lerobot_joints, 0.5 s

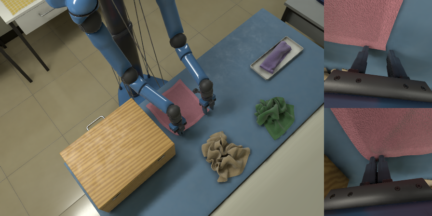R joints -12 24 60 -3 -70 12, 614 -115 844, 24 0 -97, -1 100 0, 8. L joints -11 23 61 0 -69 12, 616 115 846, 25 -5 -97, -1 100 -5, 44. Torso joints 787. Base. Camera 1066 -493 2425, -37 23 -90, 63 77 -7
{"right_j1.pos": -11.7, "right_j2.pos": 23.6, "right_j3.pos": 59.8, "right_j4.pos": -2.6, "right_j5.pos": -69.8, "right_j6.pos": 11.5, "right_grip.pos": 9, "left_j1.pos": -10.7, "left_j2.pos": 23.2, "left_j3.pos": 60.8, "left_j4.pos": 0.1, "left_j5.pos": -69.4, "left_j6.pos": 11.7, "left_grip.pos": 46, "t1.pos": 787.0, "forward.pos": 0.0, "left.pos": 0.0, "turn_left.pos": 0.0}

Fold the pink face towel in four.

{"right_j1.pos": -11.6, "right_j2.pos": 23.5, "right_j3.pos": 60.3, "right_j4.pos": -2.7, "right_j5.pos": -70.1, "right_j6.pos": 11.5, "right_grip.pos": 7, "left_j1.pos": -10.7, "left_j2.pos": 23.3, "left_j3.pos": 60.7, "left_j4.pos": -0.1, "left_j5.pos": -69.4, "left_j6.pos": 11.8, "left_grip.pos": 57, "t1.pos": 787.1, "forward.pos": -0.1, "left.pos": -0.1, "turn_left.pos": 0.0}
